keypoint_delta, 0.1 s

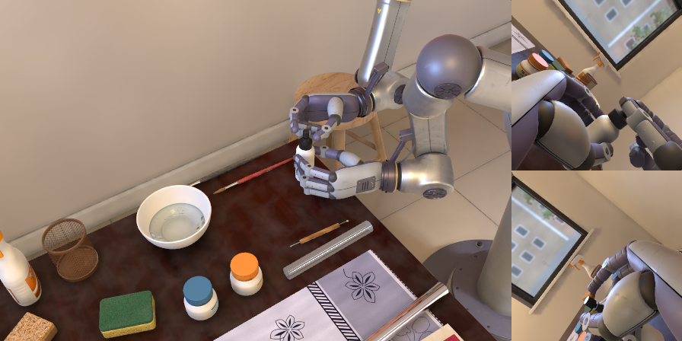R 46 734 818, -39 -2 -92, -92 -4 39, 10, tips 17 28 137, 25 74 138, 5 36 98, -11 31 88. L 47 790 808, -76 4 65, 65 9 75, 30, tips 16 -28 136, 25 -75 138, 6 -74 138, -14 -72 133. Camera 901, -5 71 70, 100 7 0

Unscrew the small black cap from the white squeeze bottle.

R500500500496500502504500498t500499500i500498500m500500500r500500500 L500500500490498489510501511t500470490i501514497m500512495r499504499
